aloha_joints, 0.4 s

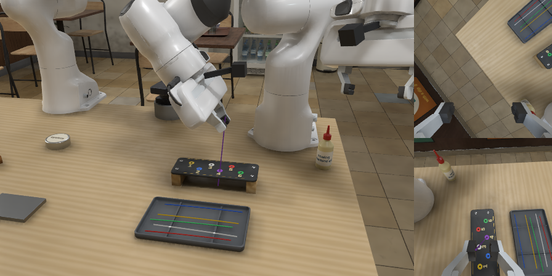R joints 75 33 -6 108 79 19 -98, 318 283 141, -8 61 -79, 99 12 0, 18. L joints -51 -40 18 172 42 36 83, 338 549 245, 36 0 -93, -47 -87 -18, 80. Camera 973 519 431, -84 -34 -42, -38 93 -1
[-0.886, -0.699, 0.306, 3.003, 0.729, 0.633, 1.440, 1.00, 1.317, 0.573, -0.107, 1.883, 1.373, 0.335, -1.706, 0.23]

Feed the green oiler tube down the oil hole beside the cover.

[-0.886, -0.700, 0.306, 3.003, 0.729, 0.633, 1.440, 1.00, 1.319, 0.553, -0.112, 1.897, 1.356, 0.339, -1.690, 0.22]
